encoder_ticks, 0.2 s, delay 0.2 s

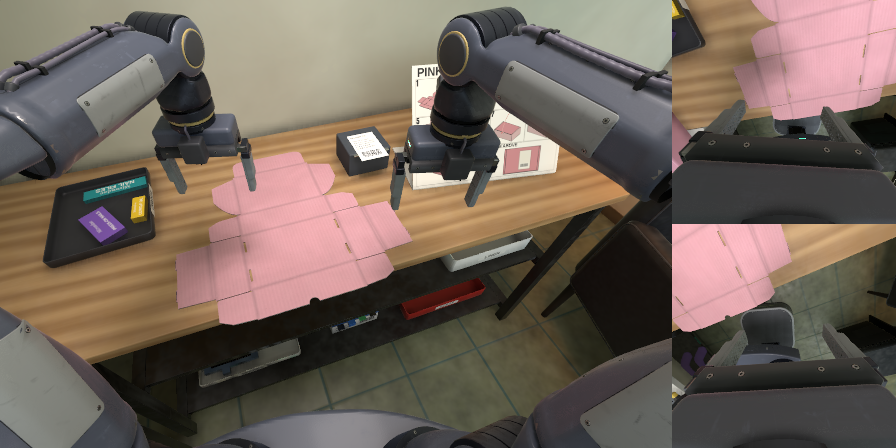R joints -16 11 7 86 -20 91 23, 409 -177 238, 0 0 -100, 0 -100 0, 110. L joints -18 23 -2 73 -19 90 17, 483 179 220, 0 0 -100, 0 -100 0, 110. Torso joints 387. Base. Camera 50 -4 598, 66 -4 -75, -5 -100 0
1871,2169,2124,3027,1823,3085,2311,110,1846,2305,2029,2882,1837,3071,2243,110,387,0,0,2048

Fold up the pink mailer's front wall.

1872,2171,2123,3024,1824,3086,2309,110,1846,2308,2029,2878,1837,3073,2243,110,387,6,-5,2063
